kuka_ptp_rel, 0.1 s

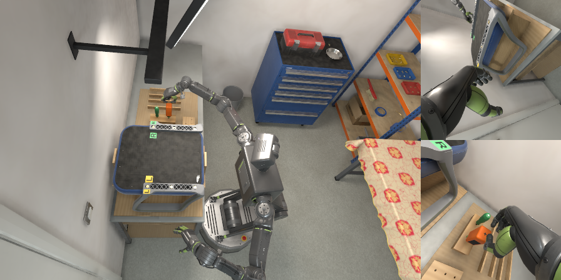R joints 50 76 -22 63 78 -75 -16, 471 -645 1008, 0 0 -100, 99 -11 0, 9, tips 17 30 107, 17 64 108, 6 43 74, -10 40 66, -21 39 60. L joints 67 69 -36 102 106 -77 -71, 488 303 1105, 58 0 -81, 2 100 1, 73, tips 15 -3 125, 21 -91 126, 4 -91 125, -13 -91 122, -27 -92 108. Torso joints 391. Base. Camera 567 560 2486, -19 -50 -84, -98 15 13

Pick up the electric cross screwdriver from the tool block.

R: GRIP(9.6)
R: SET_index({index_x 0.3, index_y 1.3, index_z 2.2})
L: GRIP(72.9)
